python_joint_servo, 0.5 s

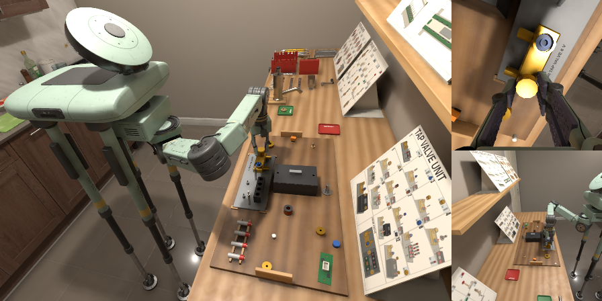R joints 44 111 -75 124 -65 90 151, 566 146 75, 0 0 -100, -93 -37 0, 33. Torso joints 610. Base. Camera 723 -694 727, -28 75 -60, 96 26 -12
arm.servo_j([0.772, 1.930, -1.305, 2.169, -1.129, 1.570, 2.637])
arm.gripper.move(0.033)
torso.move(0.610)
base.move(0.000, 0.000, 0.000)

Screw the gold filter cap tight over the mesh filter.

arm.servo_j([0.766, 1.934, -1.308, 2.167, -1.129, 1.576, 2.631])
arm.gripper.move(0.049)
